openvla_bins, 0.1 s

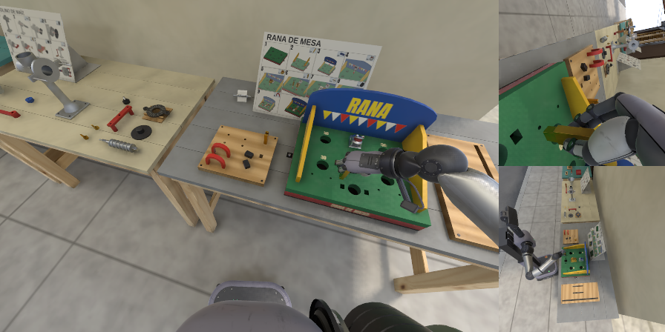R 269 10 540, 14 14 98, -96 -24 17, 7, tips 13 29 104, 20 49 106, 5 49 105, -8 36 47. Base. Camera 528, 0 -58 -82

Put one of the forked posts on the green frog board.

129 131 131 128 128 128 0 128 128 128 128 128 128 128 128 128 128 128 128 128 128 128
